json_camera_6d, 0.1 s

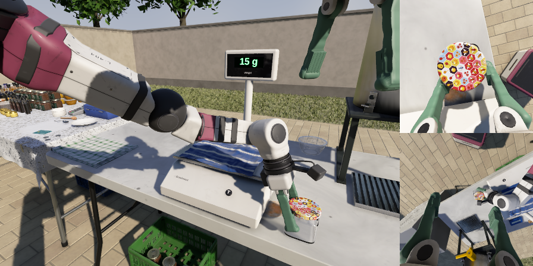R 178 -74 273, 2 94 35, -26 -33 91, 100. L 226 196 529, 33 93 14, -50 30 -81, 68. Camera 415, -2 -94 -35
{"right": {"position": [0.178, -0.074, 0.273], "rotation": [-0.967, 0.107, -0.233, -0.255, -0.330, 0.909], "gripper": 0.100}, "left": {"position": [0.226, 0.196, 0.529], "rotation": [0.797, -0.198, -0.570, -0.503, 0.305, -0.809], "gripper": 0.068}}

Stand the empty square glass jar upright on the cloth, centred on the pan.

{"right": {"position": [0.178, -0.074, 0.273], "rotation": [-0.967, 0.107, -0.233, -0.255, -0.330, 0.909], "gripper": 0.100}, "left": {"position": [0.225, 0.171, 0.522], "rotation": [0.797, -0.199, -0.570, -0.502, 0.307, -0.809], "gripper": 0.062}}
